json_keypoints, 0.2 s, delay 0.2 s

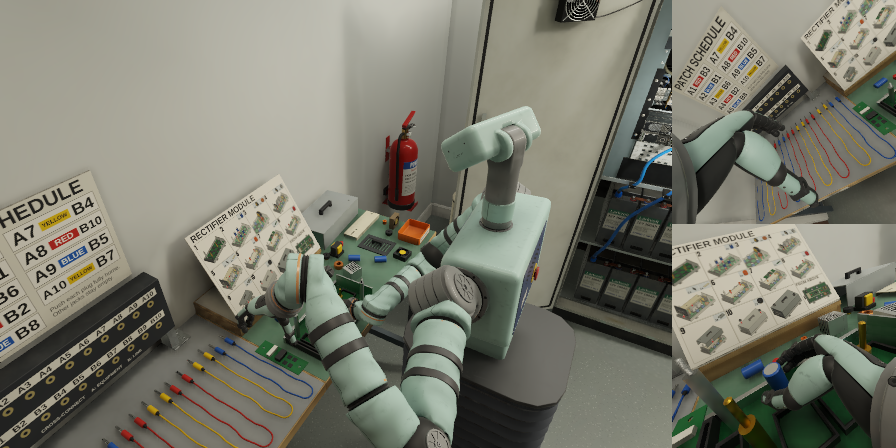R 456 109 41, 64 64 -44, 71 -71 0, 38, tips 13 14 105, 20 64 106, 5 65 105. L 297 440 372, 0 0 -100, -99 -17 0, 81, tips 13 10 103, 20 -89 104, 6 -89 105. Base. Camera -121 825 995, 46 -69 -57, -85 -53 -4
{"right": {"points": [379.5, 32.7, 93.7, 435.3, 129.8, 41.6, 476.5, 88.4, 41.3], "thumb": [13.0, 13.6, 104.9], "index": [20.1, 64.4, 105.8], "middle": [5.4, 64.7, 105.5]}, "left": {"points": [297.5, 439.8, 492.2, 247.6, 431.5, 372.3, 346.8, 448.3, 372.1], "thumb": [12.7, 10.3, 103.3], "index": [19.8, -89.0, 104.3], "middle": [5.6, -89.5, 105.2]}, "base": [0.0, 0.0, 0.000]}

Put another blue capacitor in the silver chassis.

{"right": {"points": [359.4, 25.6, 134.7, 423.5, 115.7, 79.7, 463.9, 74.9, 91.2], "thumb": [12.8, 13.3, 104.8], "index": [20.0, 64.5, 105.8], "middle": [5.4, 64.2, 105.4]}, "left": {"points": [297.5, 440.0, 492.1, 247.6, 431.7, 372.2, 346.8, 448.5, 372.0], "index": [19.3, -89.0, 104.3], "middle": [5.7, -89.5, 105.3]}, "base": [0.1, -0.2, 0.000]}
